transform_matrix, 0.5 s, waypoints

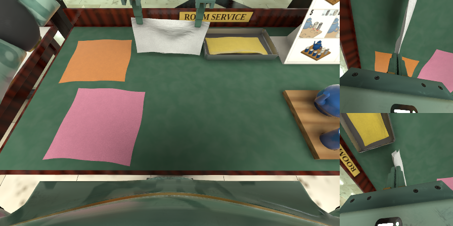R 648 -94 980, 14 -1 -99, -99 5 -14, 2. L 655 99 986, 16 2 -99, -99 5 -16, 2. Base. Head 0 63. Camera 190 0 1219, 45 0 -89, 0 -100 0
right matrix: -0.053 -0.989 0.136 0.648 -0.999 0.052 -0.006 -0.094 -0.001 -0.136 -0.991 0.980; gripper: 0.002
left matrix: -0.042 -0.986 0.159 0.655 -0.999 0.045 0.018 0.099 -0.025 -0.158 -0.987 0.986; gripper: 0.002
base: 0.000 0.000 0.000
head: -0.001 1.099

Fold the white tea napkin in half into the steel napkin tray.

right matrix: -0.011 -0.954 0.299 0.608 -1.000 0.009 -0.007 -0.098 0.004 -0.299 -0.954 1.003; gripper: 0.003
left matrix: 0.000 -0.951 0.309 0.608 -1.000 0.006 0.017 0.094 -0.018 -0.309 -0.951 1.005; gripper: 0.003
